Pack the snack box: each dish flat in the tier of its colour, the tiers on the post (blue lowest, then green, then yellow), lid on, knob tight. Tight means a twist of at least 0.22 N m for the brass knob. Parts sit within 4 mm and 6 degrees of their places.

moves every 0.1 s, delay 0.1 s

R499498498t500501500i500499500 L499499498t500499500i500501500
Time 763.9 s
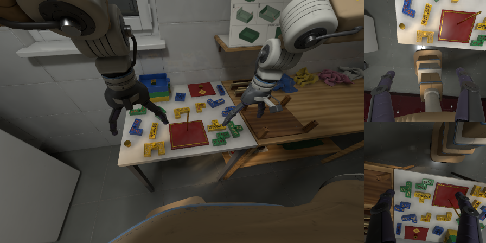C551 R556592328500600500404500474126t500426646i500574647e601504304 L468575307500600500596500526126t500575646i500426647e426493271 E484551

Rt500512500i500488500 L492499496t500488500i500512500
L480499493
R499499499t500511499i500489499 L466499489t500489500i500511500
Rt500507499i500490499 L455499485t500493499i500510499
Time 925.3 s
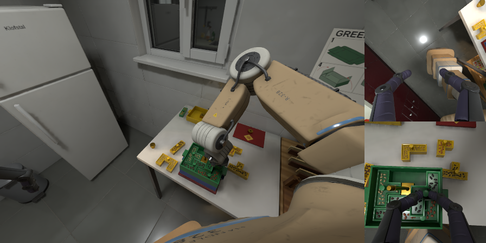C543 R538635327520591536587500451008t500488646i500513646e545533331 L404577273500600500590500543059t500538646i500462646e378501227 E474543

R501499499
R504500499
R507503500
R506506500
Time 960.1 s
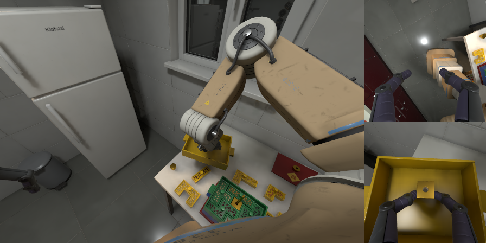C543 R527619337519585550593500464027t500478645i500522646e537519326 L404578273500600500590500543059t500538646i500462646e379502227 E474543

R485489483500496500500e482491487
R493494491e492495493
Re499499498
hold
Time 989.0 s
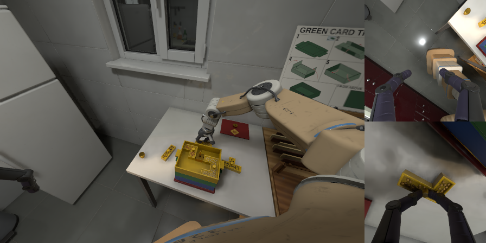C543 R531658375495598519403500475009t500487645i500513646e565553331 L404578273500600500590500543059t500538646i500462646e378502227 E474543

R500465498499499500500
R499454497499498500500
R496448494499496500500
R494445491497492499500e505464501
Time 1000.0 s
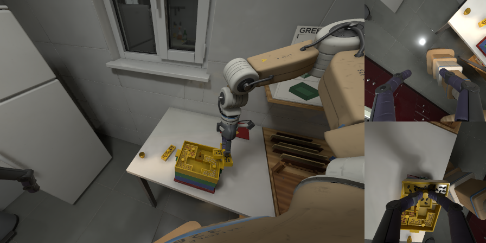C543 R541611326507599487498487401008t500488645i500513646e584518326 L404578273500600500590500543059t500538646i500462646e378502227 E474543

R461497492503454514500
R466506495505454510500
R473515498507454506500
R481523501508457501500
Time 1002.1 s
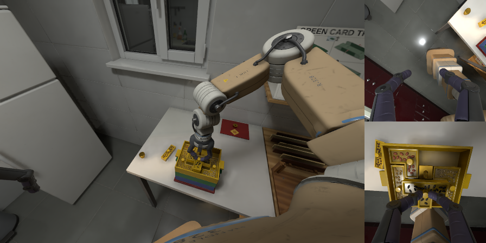C543 R518625324500600500595500470008t500488645i500513646e561524331 L404578273500600500590500543059t500538646i500462646e378502227 E474543

R501506497
R501506498
R501506498
hold
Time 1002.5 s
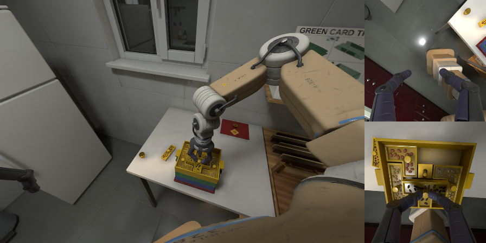C543 R518628323500600500595500470008t500488645i500513646e560527332 L404578273500600500590500543059t500538646i500462646e378502227 E474543

hold
hold
R501505498501500501500
R501510498
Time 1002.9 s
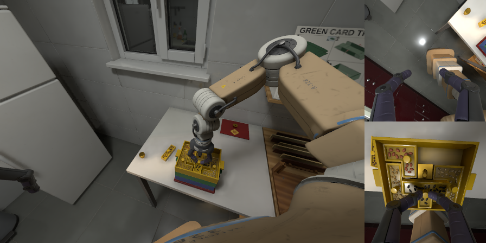C543 R518629323500600500595500470008t500488645i500513646e560527332 L404578273500600500590500543059t500538646i500462646e378502227 E474543

R500509498
R499505499
R499502499
hold
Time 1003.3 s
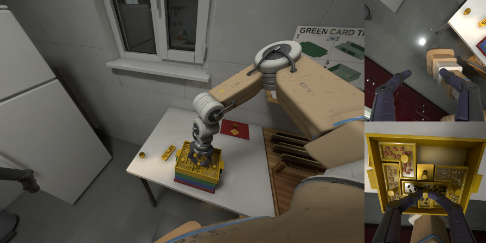C543 R518633323500600501595501470008t500488646i500513646e560530332 L404578273500600500590500543059t500538646i500462646e378502227 E474543

hold
Rt500511495i500484493
Rt500504498i500494498
Rt500499500i500501500
Rt500497500i500503500
Rt500496500i500504500
hold
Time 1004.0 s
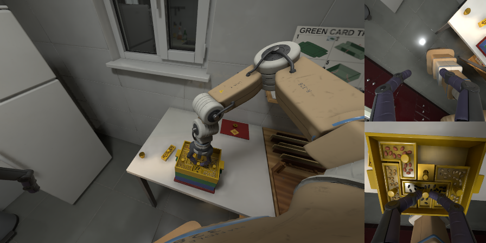C543 R517633323499600501595501470013t500485646i500516646e560530332 L404578273500600500590500543059t500538646i500462646e378502227 E474543

Rt500497500
Rt500498500
R501498499t500498500i500501500
R500492500
R496484502501497500500
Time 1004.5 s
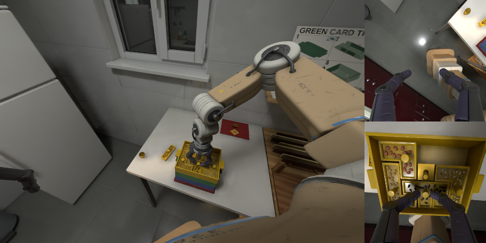C543 R517633323500600501595501470020t500482646i500518646e560530332 L404578273500600500590500543059t500538646i500462646e378502227 E474543

R486480508504490500500
R476479516507482499500
R467485522509475498500
R460491527511470498500
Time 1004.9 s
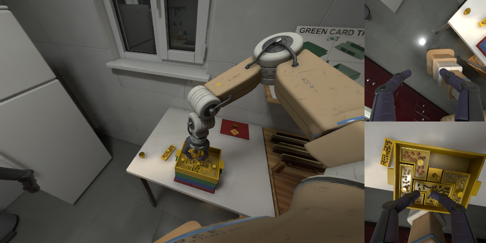C543 R510625329499600508599501489021t500481646i500518646e551524331 L404578273500600500590500543059t500538646i500462646e378502227 E474543

R460499529512466499500e465497492
R461506530512463500500e473507495
R466516530511466502500e484522500
R472526530509471504500e498535505
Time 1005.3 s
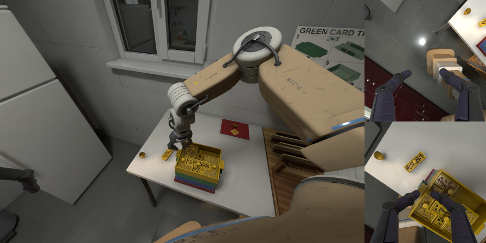C543 R493626342494597522592497538021t500481646i500518646e540527329 L404578273500600500590500543059t500538646i500462646e379502227 E474543

R478533530508478506500e501538505
R482537528507484508500e504540504 Le501500502
R485538523506489508500e506543502
R490536517505492507500e503538499
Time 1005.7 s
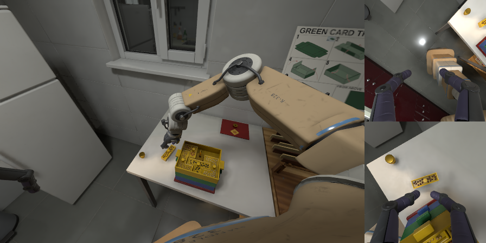C543 R482640354479594528577499564021t500481646i500518646e541543330 L404578273500600500590500543059t500538646i500462646e378502227 E474543

R495529510
R499520504502498503500
R501511500
R502503499
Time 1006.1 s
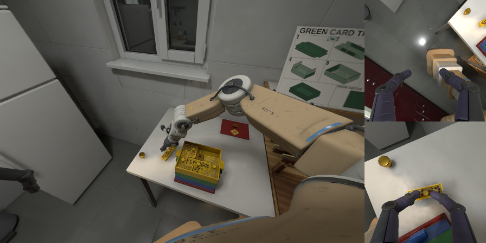C543 R479651358473592529573500568021t500481646i500518646e540550329 L404578273500600500590500543059t500538646i500462646e378502227 E474543

hold
hold
hold
hold
hold
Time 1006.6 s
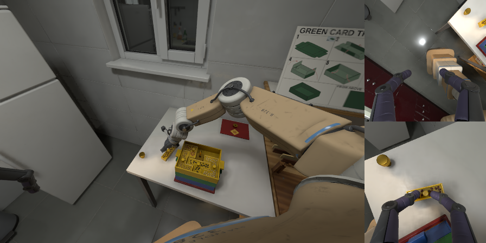C543 R479652358472591530573500568021t500481646i500518646e541551329 L404578273500600500590500543059t500538646i500462646e378502227 E474543

R502499499
hold
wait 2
R501507499
R501515499
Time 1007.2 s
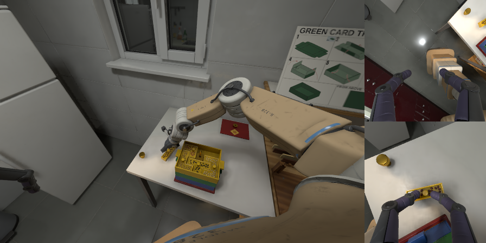C543 R480653358472591530573500568021t500481646i500518646e540552329 L404578273500600500590500543059t500538646i500462646e378502227 E474543

R501517499
R501513499
R501506499
R501501499
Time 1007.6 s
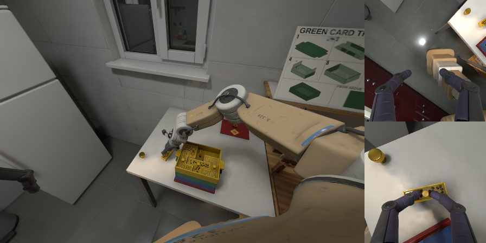C543 R480659358472591530573500568021t500481646i500518646e539556327 L404578273500600500590500543059t500538646i500462646e378502227 E474543

hold
Rt500504500i500495500
hold
Rt500504500
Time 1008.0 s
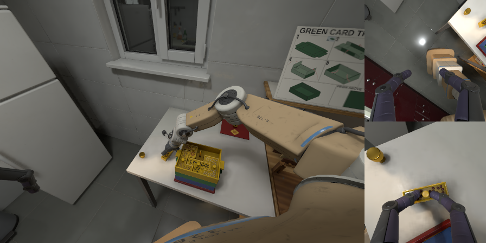C543 R480660358472591530573500568015t500484646i500516646e539557327 L404578273500600500590500543059t500538646i500462646e378502227 E474543

Rt500504500i500495500
Rt500504500i500495500
Rt500502500i500497499
Rt500507497i500489495
Rt500512494i500481491
R501499499t500514493i500479489
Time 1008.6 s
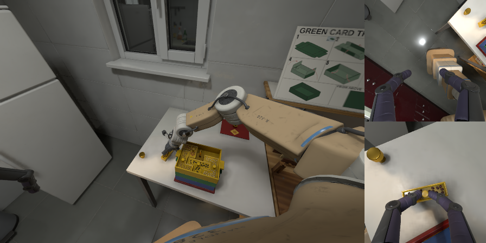C543 R480660358472591530573500568010t500486646i500513646e539557327 L404578273500600500590500543059t500538646i500462646e378502227 E474543

Rt500513495i500481492
Rt500507497i500488495
Rt500506498i500490497
hold
R501497499
R501490499i500490496
R502480499500501499500
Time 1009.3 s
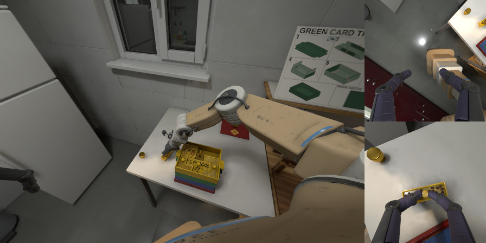C543 R480659358472591530573500568010t500486646i500513647e539557327 L404578273500600500590500543059t500538646i500462646e378502227 E474543

R503466499501502499500
R504456498501503499500t500508497i500489495
R508450498501505497500t500509496i500487494
R513447497501509496500t500511495i500485493
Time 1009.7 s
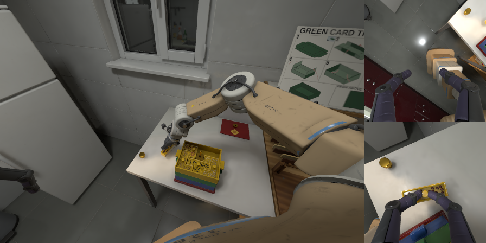C543 R481644358474591532575498566009t500486646i500512646e542547330 L404578273500600500590500543059t500538646i500462646e378502227 E474543

R521449495502515494500t500512495i500483492
R528453493502520493500t500514494i500481491
R536460490501527495500t500515494i500479490
R542469487500532498500e504478498
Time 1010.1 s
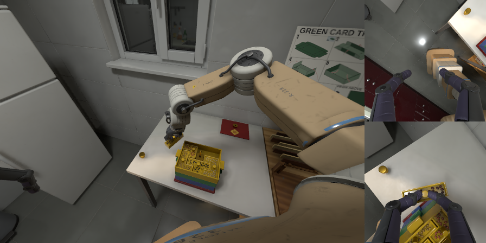C543 R491624356489592539588491546009t500487646i500512646e544533330 L404578273500600500590500543059t500538646i500462646e378502227 E474543

R547481484498536501500e507479498
R551490482497539503500e513481499
R551497478498539504500e512486499
R550501475501538503500e506487498
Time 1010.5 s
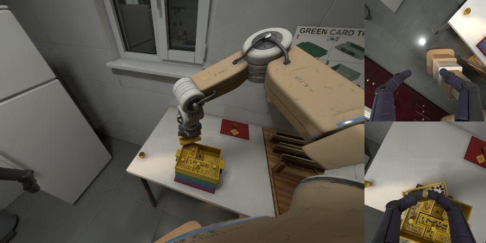C543 R513617348508593537599496489008t500487646i500512646e550522330 L404578273500600500590500543059t500538646i500462646e378502227 E474543

R546506475503535502500e501494499
R540511476504530501500e497500500
R527515483503520500500e490504499
R512515491501509500500e490507500
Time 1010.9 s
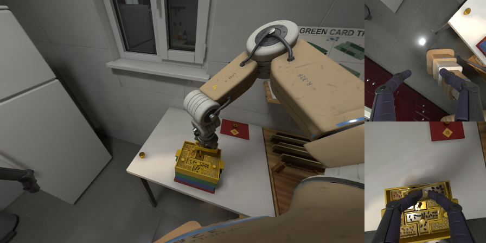C543 R529621339520591535587500451008t500487646i500512646e550520330 L404578273500600500590500543059t500538646i500462646e378502227 E474543

R505510496500504500500
Rt500510496i500485494
Rt500506497i500490496
hold
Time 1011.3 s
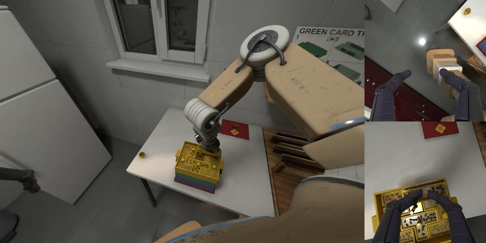C543 R531625338522591535585500447009t500487646i500513647e548522330 L404578273500600500590500543059t500538646i500462646e378502227 E474543

R501499499
R503501500i500490496
R505504502
R505506502
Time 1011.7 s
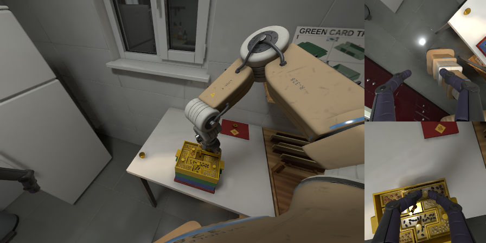C543 R531626339522591535585500447010t500486646i500512646e548523330 L404578273500600500590500543059t500538646i500462646e378502227 E474543

R503508500
R501510499
R501512499
R501511499
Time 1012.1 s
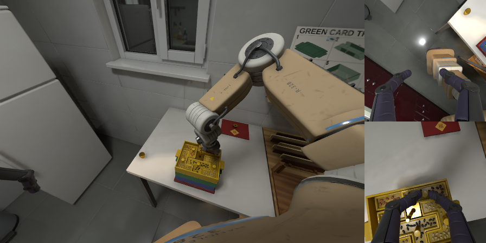C543 R532630339522591535585500447010t500486646i500512646e548526330 L404578273500600500590500543059t500538646i500462646e378502227 E474543

R502508498
hold
hold
R501499499
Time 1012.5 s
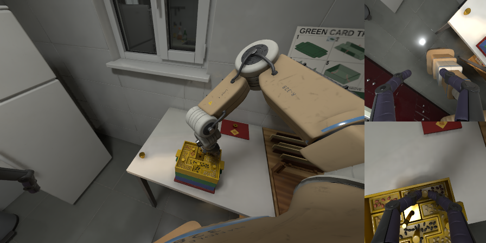C543 R532633339522591535585500447010t500486646i500512646e548529331 L404578273500600500590500543059t500538646i500462646e378502227 E474543

Rt500508497i500490496
Rt500507498i500492497
Rt500502499i500497499
Rt500499500i500501500
Rt500497500i500503500
Rt500496500i500504500
hold
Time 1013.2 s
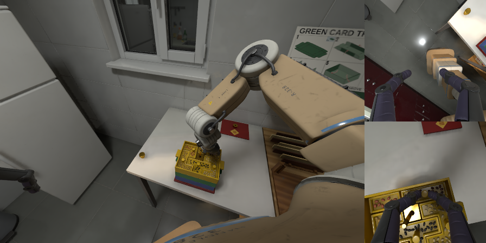C543 R532633339522591535585500447013t500484646i500513647e548529331 L404578273500600500590500543059t500538646i500462646e378502227 E474543

Rt500499500i500504500
hold
R501497499
R503490499t500499500
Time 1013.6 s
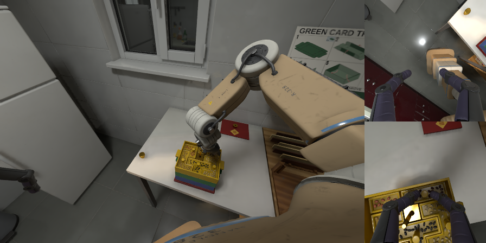C543 R532633339522591535585500447020t500482646i500518646e548529331 L404578273500600500590500543059t500538646i500462646e378502227 E474543

R507483500499500501500t500499500
R521481503498502501500
R536484507497505501500t500494500i500506500
R545492509499513502500t500490500i500511500
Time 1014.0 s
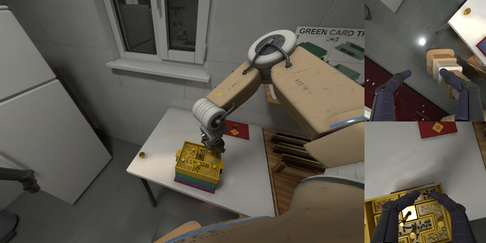C543 R538627340521592533584500445021t500480646i500518646e554525331 L404578273500600500590500543059t500538646i500462646e378502227 E474543

R545500509500519503500i500510500
R536502507500518502500e538510498
R525502505499512501500e526508497
R513500502e511504498
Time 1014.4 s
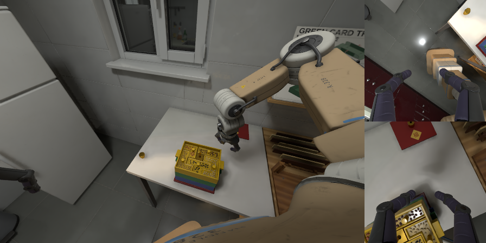C543 R554627343525593526569502427041t500471646i500529647e574525330 L404578273500600500590500543059t500538646i500462646e378502227 E474543

R504499500500502500500
hold
hold
hold
